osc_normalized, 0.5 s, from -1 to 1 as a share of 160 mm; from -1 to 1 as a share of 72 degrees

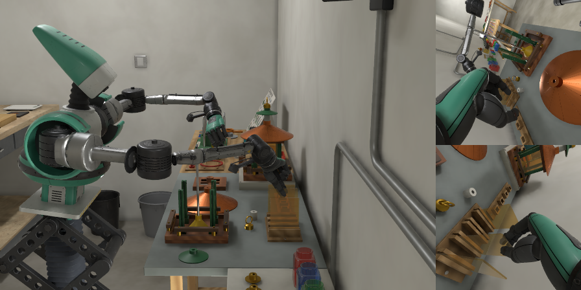R 708 -17 141, 50 0 -87, -1 100 0, 0, tips 15 39 125, 24 53 126, 6 55 126, -10 40 66, -21 39 60. L 499 292 203, 41 -21 -89, 21 97 -13, 18, tips 15 -24 124, 15 -70 126, 6 -43 74, -10 -40 66, -21 -39 59. Base. Camera 573 -1692 700, -4 97 -23, 100 4 -1

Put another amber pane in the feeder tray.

[-0.162, 0.068, 0.506, 0.003, 0.000, 0.000, 1.00, 0.006, 0.031, -0.009, -0.001, -0.007, -0.003, -0.002, -0.014, -0.004, 0.001, 0.000, -0.028, 0.003, 0.000, -0.029, 0.000, 0.000, 0.000, 0.000, 0.000, 0.000, 0.62, 0.000, 0.000, 0.000, 0.000, 0.000, 0.000, 0.000, 0.000, 0.000, 0.000, 0.000, 0.000, 0.000, 0.000, 0.000, 0.000, 0.000, 0.000]
